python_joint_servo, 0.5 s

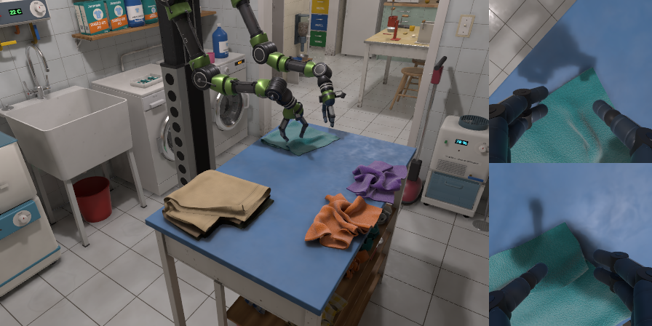R joints -6 15 80 29 -63 130, 620 -120 940, 7 -1 -100, -66 -75 -4, 53, tips 0 -36 146, 12 34 147, -12 34 146. L joints -6 24 65 34 -54 120, 690 115 936, 17 0 -99, 62 -78 11, 52, tips 0 35 146, 12 -34 147, -12 -34 147. Torso joints 780. Base. Camera 1268 -1390 1638, -51 70 -51, 82 57 -3
right.servo_j([-0.103, 0.261, 1.395, 0.500, -1.092, 2.269])
right.gripper.move(0.053)
right.move_thumb(0.000, -0.036, 0.146)
right.move_index(0.012, 0.034, 0.147)
right.move_middle(-0.012, 0.034, 0.146)
left.servo_j([-0.097, 0.418, 1.132, 0.587, -0.943, 2.091])
left.gripper.move(0.052)
left.move_thumb(0.000, 0.035, 0.146)
left.move_index(0.012, -0.034, 0.147)
left.move_middle(-0.012, -0.034, 0.147)
torso.move(0.780)
base.move(0.000, 0.000, 0.000)

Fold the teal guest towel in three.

right.servo_j([-0.157, 0.257, 1.457, 0.365, -1.114, 2.539])
right.gripper.move(0.068)
right.move_thumb(0.000, -0.043, 0.146)
right.move_index(0.012, 0.042, 0.147)
right.move_middle(-0.012, 0.042, 0.146)
left.servo_j([-0.131, 0.322, 1.345, 0.418, -1.020, 2.430])
left.gripper.move(0.067)
left.move_thumb(0.000, 0.043, 0.146)
left.move_index(0.012, -0.041, 0.147)
left.move_middle(-0.012, -0.042, 0.147)
